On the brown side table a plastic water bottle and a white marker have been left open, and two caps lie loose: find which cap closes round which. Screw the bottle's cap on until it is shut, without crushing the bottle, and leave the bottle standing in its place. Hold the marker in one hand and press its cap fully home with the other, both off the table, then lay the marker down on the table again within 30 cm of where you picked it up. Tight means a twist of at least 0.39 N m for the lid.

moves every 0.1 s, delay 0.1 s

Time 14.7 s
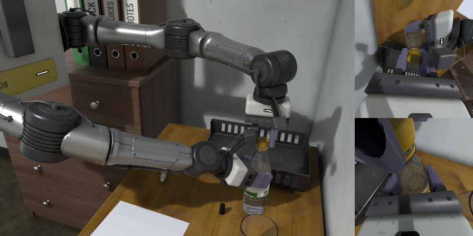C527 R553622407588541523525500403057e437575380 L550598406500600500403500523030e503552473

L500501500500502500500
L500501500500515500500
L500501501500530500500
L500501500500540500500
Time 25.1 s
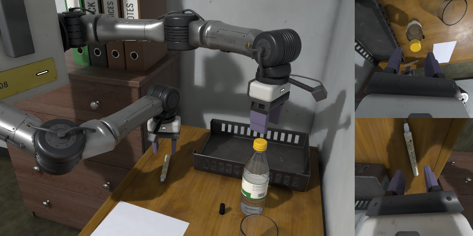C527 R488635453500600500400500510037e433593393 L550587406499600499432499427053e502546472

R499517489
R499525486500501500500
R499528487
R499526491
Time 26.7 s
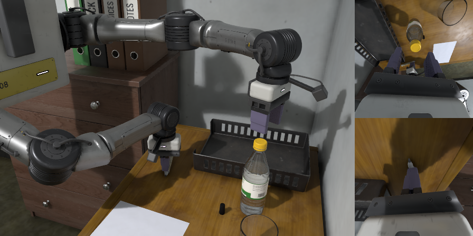C527 R489647447501600500401501510000e430598390 L550587406499600499432499427053e503546473

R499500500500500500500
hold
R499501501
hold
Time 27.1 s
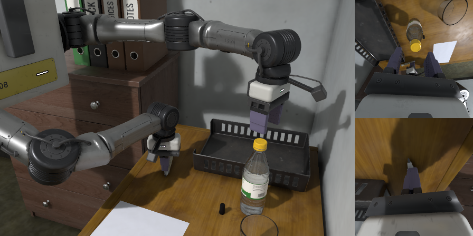C527 R489647447502600500401502511000e430597390 L550587406499600499432499427053e503546473

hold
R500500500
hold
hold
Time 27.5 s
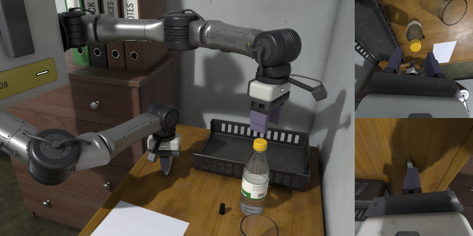C527 R489647447501600500401501511000e430597390 L550587406499600499432499427053e502546473

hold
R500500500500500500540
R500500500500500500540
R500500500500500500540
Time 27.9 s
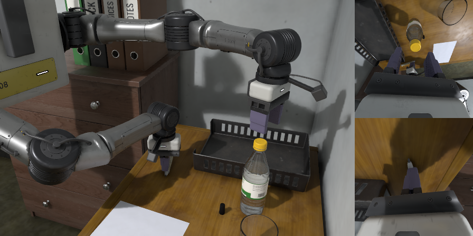C527 R489647447501600500401501511000e430597390 L550587406499600499432499427053e503546473

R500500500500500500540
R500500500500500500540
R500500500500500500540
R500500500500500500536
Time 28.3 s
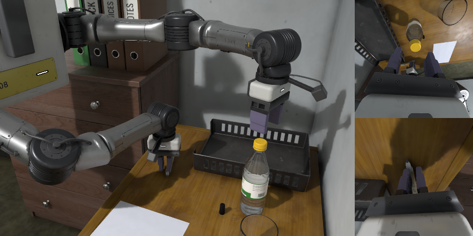C527 R489647447501600500401501511023e430597390 L550587406499600499432499427053e503546473

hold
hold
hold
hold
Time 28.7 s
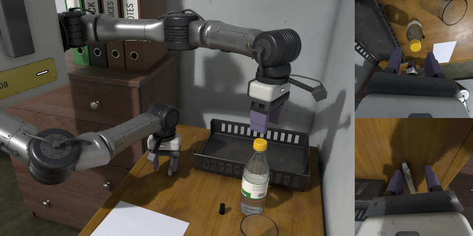C527 R489647447501600500401501511050e430597390 L550587406499600499432499427053e503546473

hold
R499499500
R498495500500500501500
R498487502
R500473507
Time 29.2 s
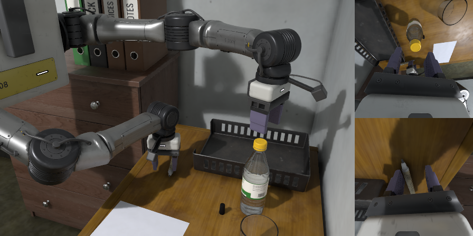C527 R488646447501600500401501510050e430597390 L550587406499600499432499427053e503546473

R501464511
R502467511
R501478509
R500489505500500501500
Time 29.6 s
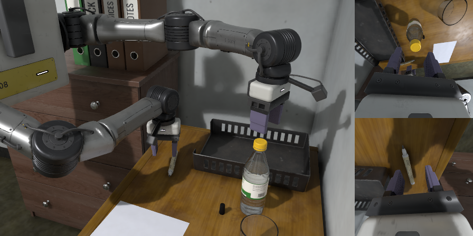C527 R489634451501600500401501511050e433592391 L550587406499600499432499427053e503546473

hold
hold
hold
hold
R505510503500501500485
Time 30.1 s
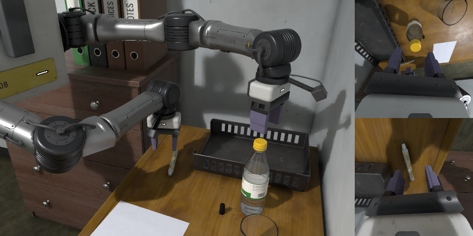C527 R489631452500600500401500511050e434590392 L550587406499600499432499427053e503546473

R510520505500502500500
R513531508500502500500
R513537507500502499500
R508535505e496513518
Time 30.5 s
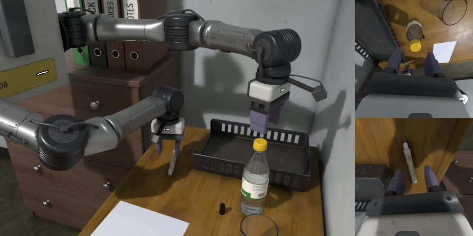C527 R492638454499600500401499513042e434592397 L550587406499600499432499427053e503546473

R503527501
R500515500
R500505499500500500500
hold
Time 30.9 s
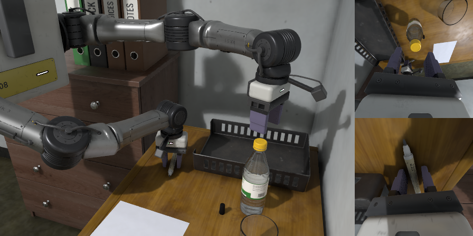C527 R494650455500600500401500514035e433596402 L550587406499600499432499427053e502546473

R500499500500500500465
hold
R500500500
hold
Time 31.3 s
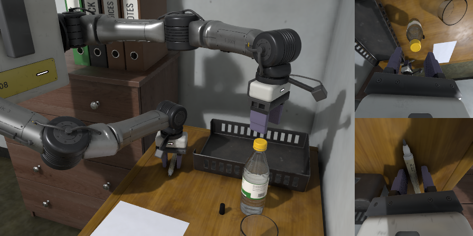C527 R494650455500600500401500514035e433596402 L550587406499600499432499427053e502546473

hold
hold
hold
hold
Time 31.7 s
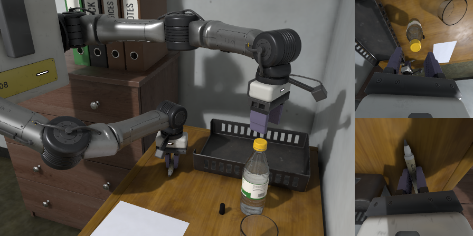C527 R494650455500600500401500514014e433595402 L550587406499600499432499427053e502546473

hold
hold
R500488500500499500500
R500476499499497499500
R501467497495487498500
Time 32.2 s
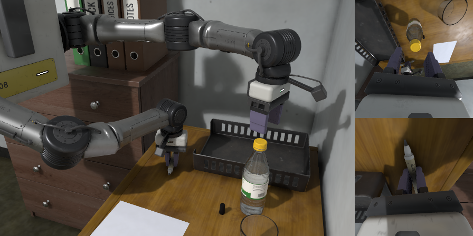C527 R494645455501600499401501512014e433594400 L550587406499600499432499427053e502546473

R501465494491477497500
R499467485489470496500
R497471474489469495500
R496475466489469495500e500481463
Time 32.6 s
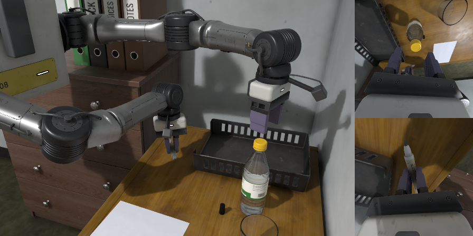C527 R494632449510599487404506473014e437584392 L550587406499600499432499427053e503546473

R496476464488469495500e498481463 L498500499500500500489
R497479464488469495500 L489501500500500499500
R497480464489469496500 L478504502499500498500
R496485464489469496500 L466514502497500496500
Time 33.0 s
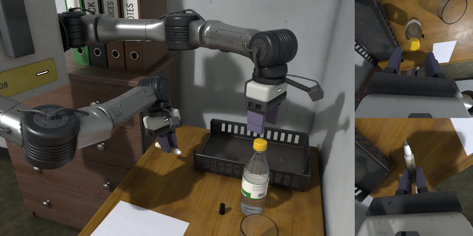C527 R493622434525595479426505432014e435575376 L545587406501600499432500427049e504546477

R496489464488469495500 L459526502495500495500
R496495464488469495500 L462541502495500495500
R496500464489469495500 L471552501495500496500
R497506464489469495500e478490462 L477557500495499496500
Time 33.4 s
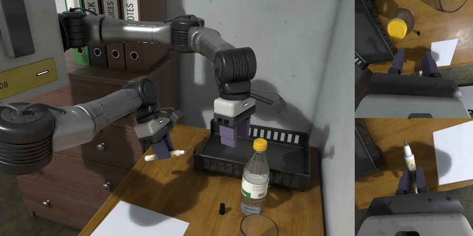C527 R491620419542588480464496407014e430567359 L531603407509599492432500427042e507554489

R496510464488469495500e476493464 L480558499495499495500
R496514464488469496500 L485556498495500495500
R496517465489469496500 L492553497496500496500
R496516468490472496500 L499541495497500497500
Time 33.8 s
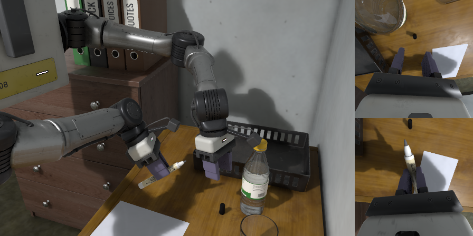C527 R490624406554583486502482402014e422565348 L525624406515598486432500426042e507563492

R496514473491476496500 L503529495498500497500
R498509481494483497500 L503514497
R499506489497490498500
R500502496498495499500 L501499501
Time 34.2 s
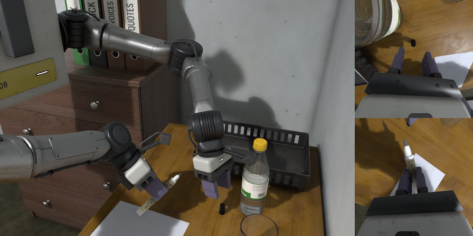C527 R489629395562579496531471409014e413563338 L525634404518597484433500426042e505570490

hold
R500500500
hold
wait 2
L502509499499500500487
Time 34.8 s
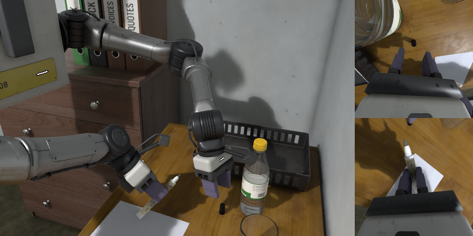C527 R489630395562578496532470410014e413563338 L525634405518597484433500426042e505570490

L504519497
L504526496
L504526496
L504524496
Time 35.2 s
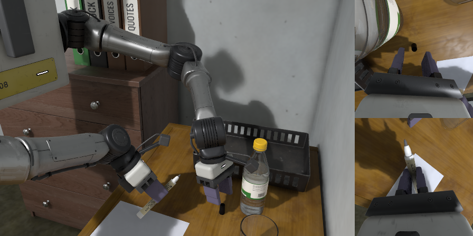C527 R489630395562579496532470410014e413563338 L527642403518597483433500426034e503575488

L503520497
L502511498
hold
hold
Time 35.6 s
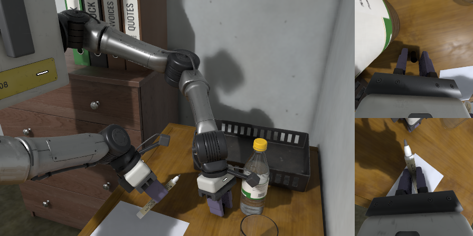C527 R489630395562579496532470410014e413563338 L528649402518597484433500426029e502578485

L500500500500500500471
hold
hold
hold
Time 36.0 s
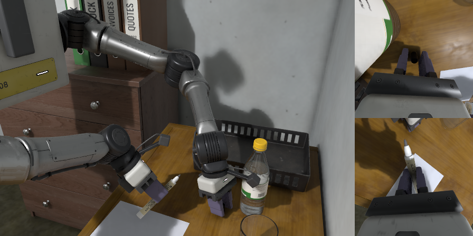C527 R489630395562579496532470410014e413563338 L528649402518597483433500426023e502578485

hold
hold
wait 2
L498488502500500501500
L495476504498500503500
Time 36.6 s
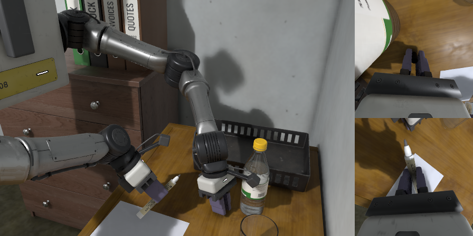C527 R489630395562578496532470410014e413563338 L528649402518597483433500426013e502578485

L492467505493500512500
L489464505488500522500
L487461507484500528500
L486461509483500529500
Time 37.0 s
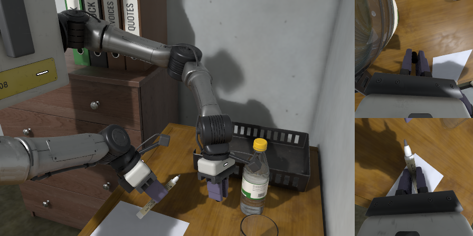C527 R489630395562578496532470410014e413563338 L524634404498596472435477427013e505574497

L485460511482500530500
L484460511483500529500
L486462511484500527500
L488466509486500524500
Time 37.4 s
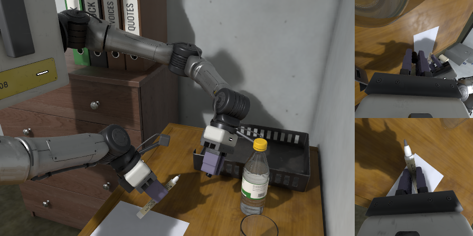C527 R489630395562579496532470410014e413563338 L518618409462577449453437438013e504577509

L491475507489500518500
L495484504493500512500
L497493502
L499498500499500502500
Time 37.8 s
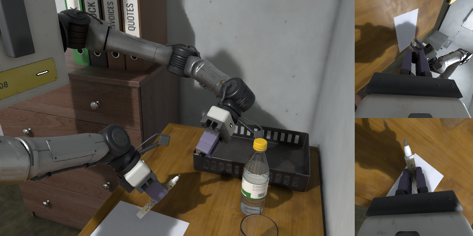C527 R489630395562579496532470410014e413563338 L515609411447560440469421448013e503579512

hold
hold
hold
R507495504 L494506496500501501500
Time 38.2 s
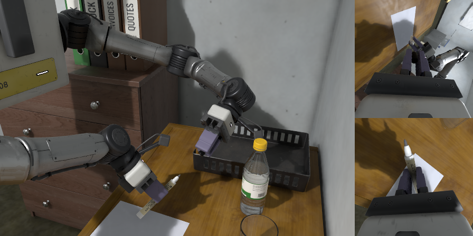C527 R489630395562578496532470410014e413563338 L514608411446559440470420449013e503580513

R513490508 L487511493
R515488508 L485512491
R513490508 L488510493
R511493506 L490508494500500501500
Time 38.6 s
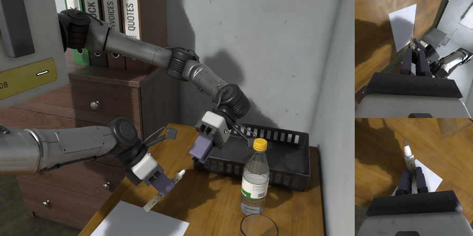C527 R493626398562579496532470410014e416561340 L510612408445558440471419449013e503582511

R509494505 L492507495
R507495504 L493505496
R506495503 L494504497
R505496503 L495503497
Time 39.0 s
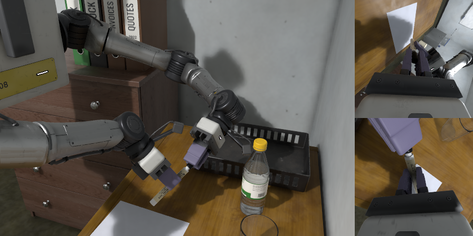C527 R497624400562578496532470410014e419559343 L507615407445558440471419449013e502584510

R505496504 L494503497
R506495504 L492504496
R507494505 L490505495
R507495505 L490506495
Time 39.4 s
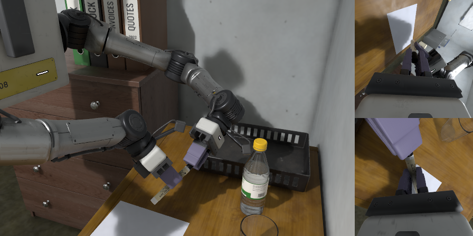C527 R497623400561579495532470410014e420558344 L507615406446558439471419449013e502584510

hold
hold
hold
R502498502 L492504496
R499501499 L495502498
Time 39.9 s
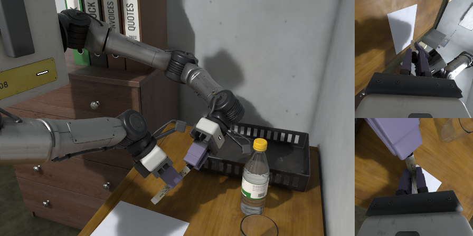C527 R497623400561579495532470410014e420558344 L507615407445558439471419449013e502584510

R499501499 L499500500
L503498502
L505498503
hold
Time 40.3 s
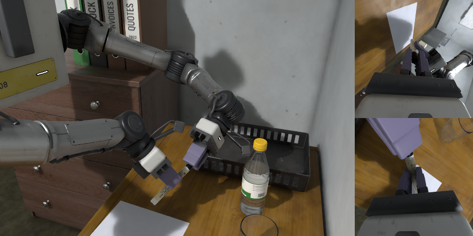C527 R497623400562579496532470410014e419559344 L507615407444558440471419449013e502584510

hold
L502499501
L500500500
hold
hold
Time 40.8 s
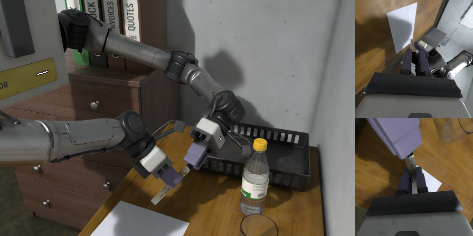C527 R497623400562579496532470410014e419559343 L507615406444558440471419449013e502584510

hold
L500500500
hold
hold
hold
L500500500500500500527
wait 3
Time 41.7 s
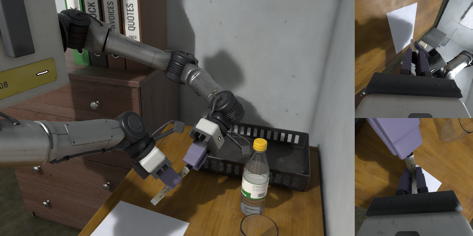C527 R497624400562579496532470410014e419559343 L507615406445558440471419449015e502584510

hold
hold
hold
hold
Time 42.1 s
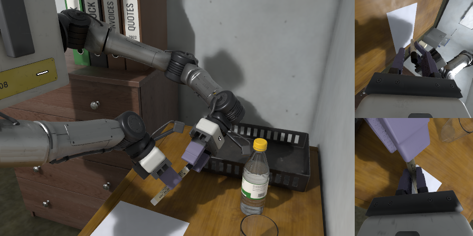C527 R497623400562578496532470410014e419559343 L507615406445558440471419449040e502584510

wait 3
R497504502500500502500 L506496504
R492510506501500505500 L514490508
R490516520501499511500 L522481513
R492519536501498518500 L527474516
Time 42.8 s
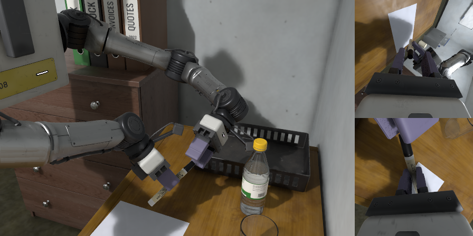C527 R494627403555583497535473410014e421560345 L511611409444557440471419449040e502582511

R495520548501497523500 L529468517
R495521553501497526500 L527466516
R493524549501498526500 L519471512
R492527542501498525500 L513479508
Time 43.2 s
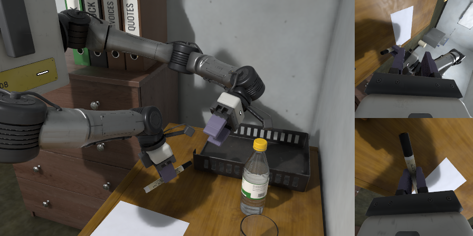C527 R492635421528596499545486412014e431561359 L521599415445558440471419449040e504577513

R493528527502498520500 L507489504
R496525512501498514500
R498521501500499508500
R499517499500500503526
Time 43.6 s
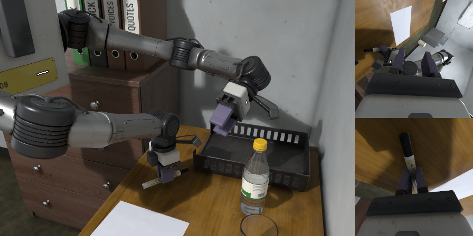C527 R490647431501600500549500413014e437571376 L524595417444558440471419449040e505574513

R500512499
hold
R500501500
hold
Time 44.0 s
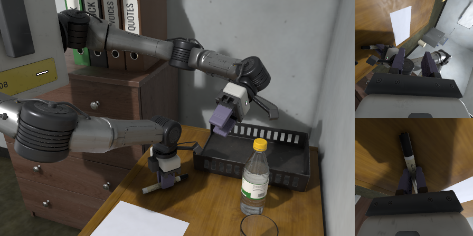C527 R490650430500600500549500413018e436572376 L524595417444558440471419449040e505574513

hold
hold
hold
hold
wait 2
